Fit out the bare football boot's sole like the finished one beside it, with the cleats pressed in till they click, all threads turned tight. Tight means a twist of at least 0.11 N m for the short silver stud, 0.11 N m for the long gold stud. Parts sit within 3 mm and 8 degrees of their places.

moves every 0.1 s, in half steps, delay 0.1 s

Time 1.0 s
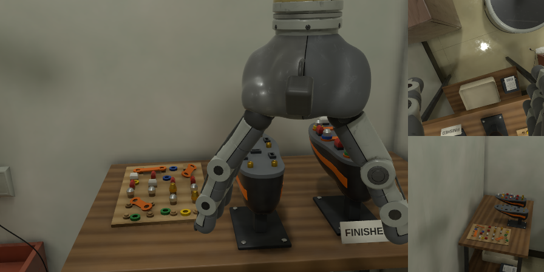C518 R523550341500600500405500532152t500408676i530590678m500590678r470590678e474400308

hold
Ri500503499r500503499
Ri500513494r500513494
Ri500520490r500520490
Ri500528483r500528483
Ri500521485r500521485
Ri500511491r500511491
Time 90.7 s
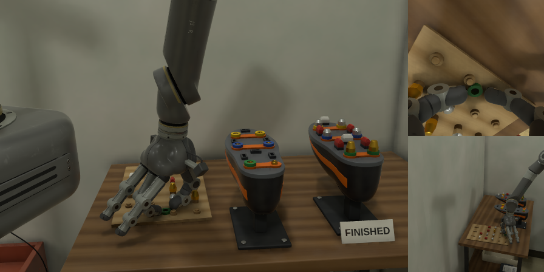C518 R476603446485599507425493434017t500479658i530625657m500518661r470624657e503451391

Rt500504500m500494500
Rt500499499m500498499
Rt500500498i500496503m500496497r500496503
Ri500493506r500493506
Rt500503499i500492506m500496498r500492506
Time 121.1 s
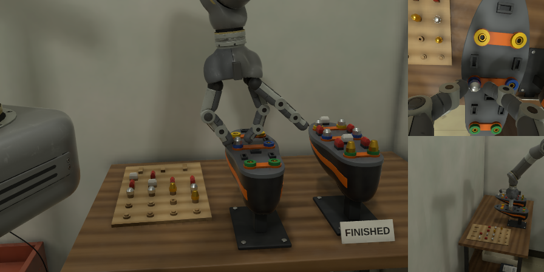C518 R516561446507600502596493528021t500476676i530624657m500521678r470625657e470422389

R502500499500394500500e544498463
R502502499498396501500
R500500500498398501500
R500500500501398502500
R499500498501398502500
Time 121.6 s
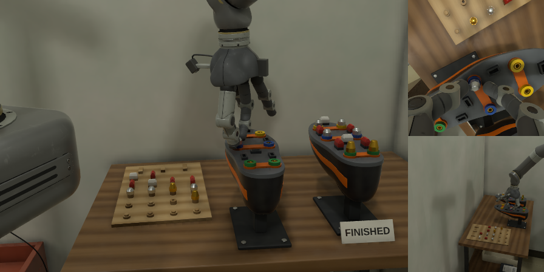C518 R516561446502600506528494596020t500477676i530624657m500521678r470625657e481422380

R502500499500400500500
R501500502500398500500
R500500500498398501500
R502500499498398501500
R500500500500398500500
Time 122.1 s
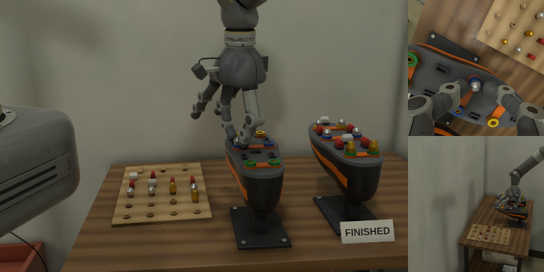C518 R516561446496600504435494576020t500477676i530624657m500521678r470625657e491426374

R500502500501398502500
R500500500500398500500
R500500500500398500500
R498502501500396500500
R500504500500396500500t500504500m500496500
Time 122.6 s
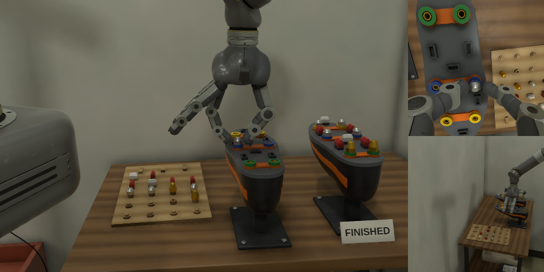C518 R515561446494600499401494487020t500477676i530624657m500521678r470625657e499431371

R500504500498410501500t500506500m500494500
R500502500498430501500t500501500
R498502501500460500500m500494500e512510497
Rt500504498i500499501m500496498r500499501
Rt500506498i500495505m500496498r500494505
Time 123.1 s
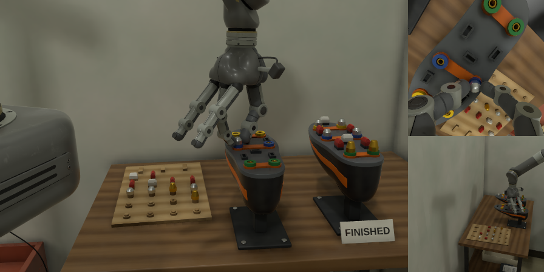C518 R516562446495600496422494438013t500479676i530624657m500516678r470624658e503435370

Ri500493506r500493506
R500500500500504500500t500505499i500493506r500493506
R500500500500526500500r500493505
R500500500500554500500i500495503r500496503
R499500498500580500500
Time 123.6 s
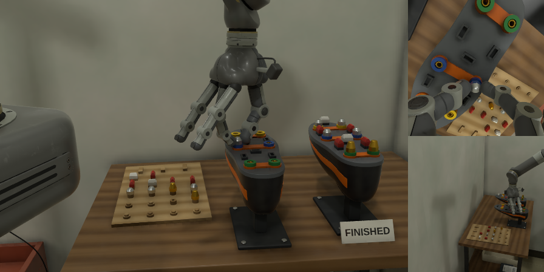C518 R516562446494600497410494456013t500480676i530616664m500517678r470614665e502434371

R497500499500596500500i500496503m500495498r500497502
R498500501500602500500i500497502
R500500500500602500500
R500500500500604500500
R500500500500604500500
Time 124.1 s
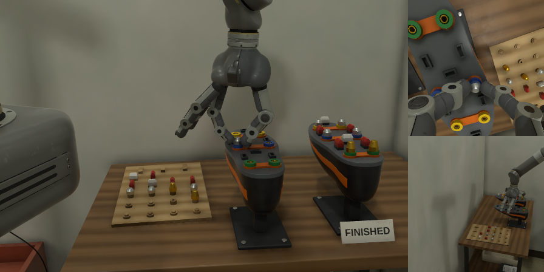C518 R516562446494600503413494548013t500480676i530611667m500517678r470612667e495429373

R500500500502602499500
R498500501502604499500
R500500500500604500500
R501500502500602500500
R501500502500602500500
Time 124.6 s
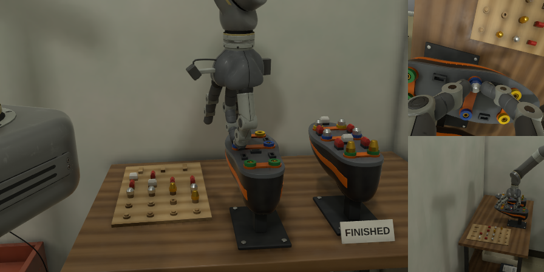C518 R516562446500600506493494600013t500480676i530611667m500517678r470611667e485424378

R500500500500602500500
R500500500500604500500e463494524
R500500500499604498500
R502500499499604498500
R502500499500604500500
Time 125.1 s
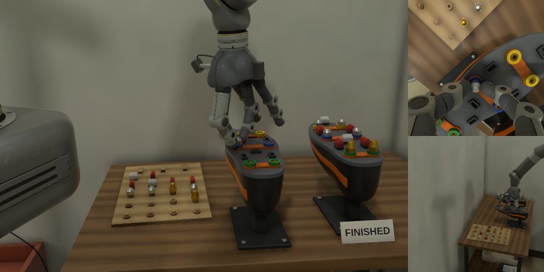C518 R516562446505600504580494560013t500480676i530611667m500517678r470611667e474422386

R502500499500606500500
R502500499500608500500
R500500500499610498500
R502500499499612498500
R502502499499614498500
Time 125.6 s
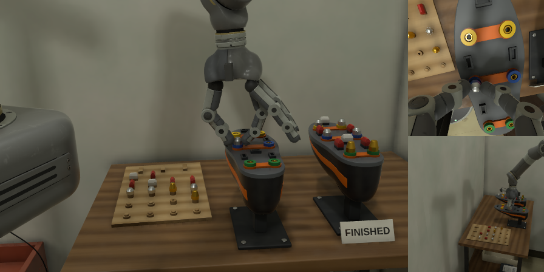C518 R516562446506600497592494461013t500480677i530611667m500516678r470611667e464424395

R502502499500614500500e475514528
R502500499500614500500
R501500497499612498500
R499500498499612498500
R499502498500614500500
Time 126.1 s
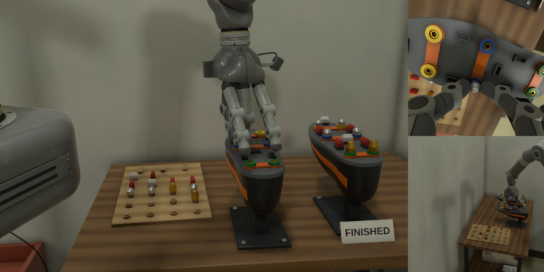C518 R516562446501600493506493400013t500480677i530611667m500516678r470611667e457429403

R501502497500614500500e481516523
R499500498500612500500m500497499r500499501
R499500498500612500500
R499502498500604500500
R499502498500586500500e464528530
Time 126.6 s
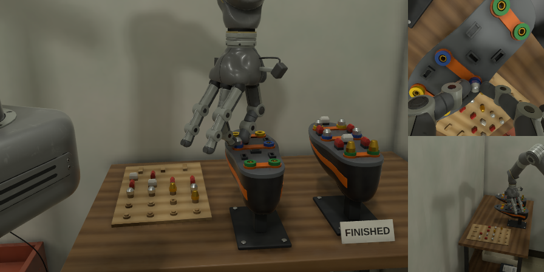C518 R516562446495600497416494446013t500480677i530611667m500516678r470611668e450434409

R499502498500560500500e461532532
R498500501500528500500
hold
hold
hold
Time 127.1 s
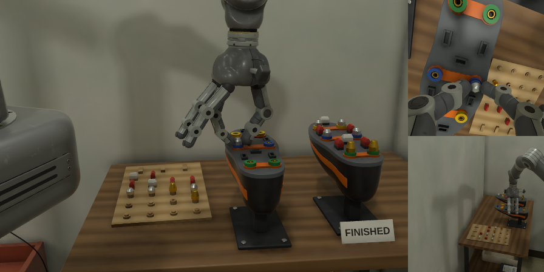C518 R516562446494600498404494471014t500480677i530611667m500517678r470611668e445438413

hold
Rt500504498
Rt500501500m500499500
Rt500499500m500501500e491510508
Rt500498500m500502500
Rt500497500m500503500
Rt500497500m500503500
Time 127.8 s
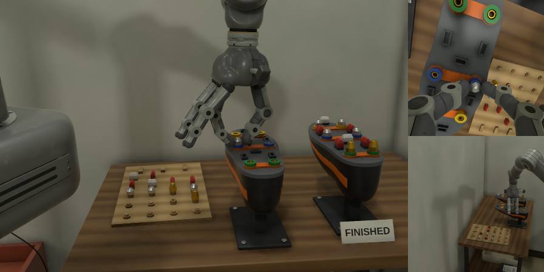C518 R515562446494600498405494471017t500478677i530611667m500518678r470611668e444439414

hold
Rt500498500
R502500499500496500500t500498500
R502498499500474500500t500498500e498500501
R500496500500446500500t500498500
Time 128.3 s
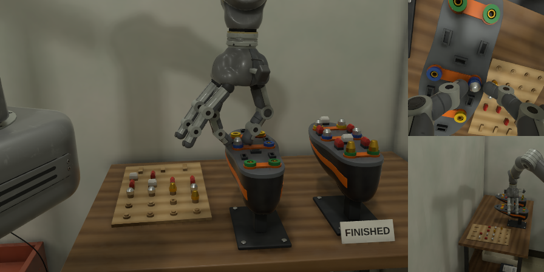C518 R516562446494600498407494463022t500475677i530611667m500521678r470611668e444439414

R498496501500416500500t500500499i500506496r500506496
R500496500500396500500t500501500i500510493r500510493
R502498499500390500500t500502500i500511492r500510492
R500500500500388500500t500502500i500508494
R500500500500386500500r500505496
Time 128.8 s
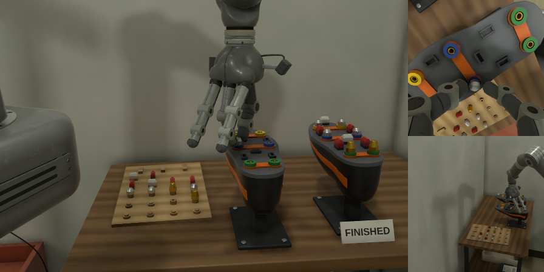C518 R516561446498600494477494403022t500476676i530622659m500521678r470619662e450433408

R500500500500386500500i500502498r500505496
R500500500500388500500r500505496
R500500500500388500500i500502498
R499498498500388500500i500503497
R500498500500390500500
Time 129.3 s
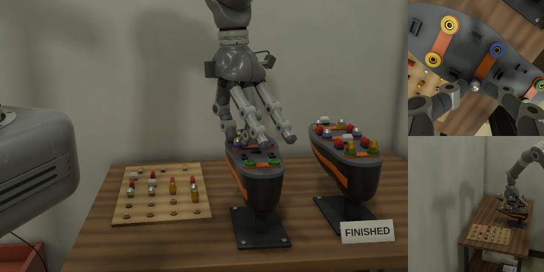C518 R516561446504600495568493427021t500477676i530622659m500521678r470624658e457426400

R500500500500406500500
R500500500500426500500i500504496
R500504500501458502500
R501508497500486504500
R501510497
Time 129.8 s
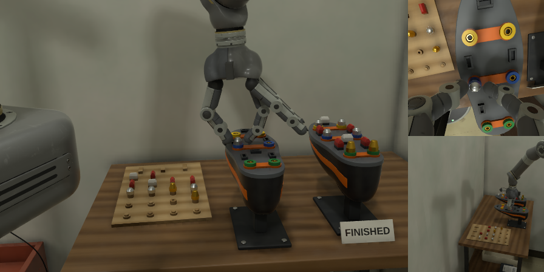C518 R516562446506600499599494486021t500477676i530622659m500521678r470624657e462424396

Rt500504500i500503498m500496500
Rt500506500m500494500
hold
Rt500500499m500494500
Rt500505498m500493497
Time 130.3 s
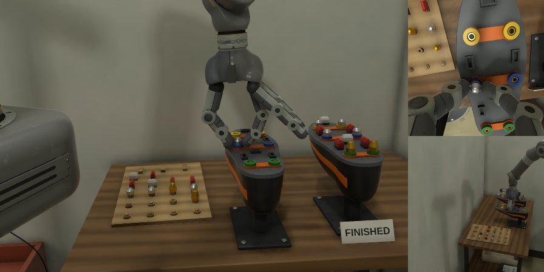C518 R516563446505600499599495486015t500479677i530624657m500517679r470624657e463425396

Rt500515494i500495505m500480491r500496503
Rt500524489i500493506m500469483r500493506
Rt500526488i500493506m500466481r500493506
Ri500492506m500466481r500492506
Ri500492506r500492506
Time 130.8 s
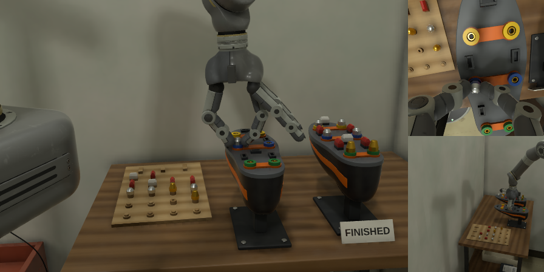C518 R516563446505600499599495486010t500481676i530617664m500515677r470617664e463425396

Ri500492506r500492506
Ri500492505r500492505
Ri500492505r500492505
hold
Ri500493504r500493504
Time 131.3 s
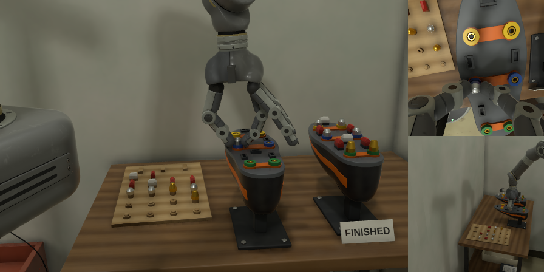C518 R516563446505600499599495486010t500481676i530604672m500515677r470604672e463425396

R500500500500502500500
R500500500500518500500
R500500500500538500500i500497501r500497501
R500500500500556500500
R500500500500568500500i500497501r500498501
